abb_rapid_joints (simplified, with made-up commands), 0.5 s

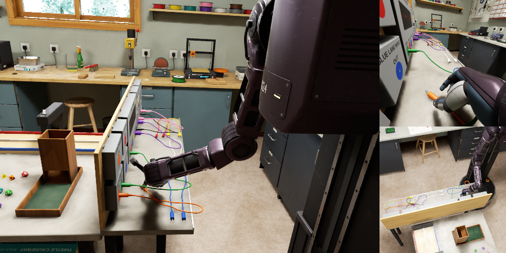R joints -1 14 3 66 -40 -68 151, 348 -425 36, 46 -35 -82, -59 -81 2, 11, tips 12 23 104, 13 56 105, 5 37 62, -9 34 55, -18 32 50. Torso joints 872. Base. Camera 299 431 611, -10 -92 -38, -99 8 6
MoveAbsJ [-1.2,13.6,3.0,66.2,-39.8,-68.0,151.4], v10, fine, tool0;
g_MoveTo 11.4;
Set_thumb [12.5,22.5,104.4];
Set_index [12.9,56.5,105.1];
Set_middle [5.1,36.7,62.1];
Set_ring [-8.5,33.9,55.5];
Set_little [-18.2,32.5,50.4];
Set_torso [872.1];
Set_base [0.0,0.0,0.0];

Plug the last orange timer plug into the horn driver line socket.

MoveAbsJ [8.2,12.9,1.8,47.6,-44.8,-65.4,159.4], v150, fine, tool0;
g_MoveTo 11.8;
Set_thumb [12.5,22.6,104.4];
Set_index [12.8,56.2,105.1];
Set_middle [4.7,36.8,61.6];
Set_little [-18.0,32.5,50.4];
Set_base [-0.1,-0.2,0.0];
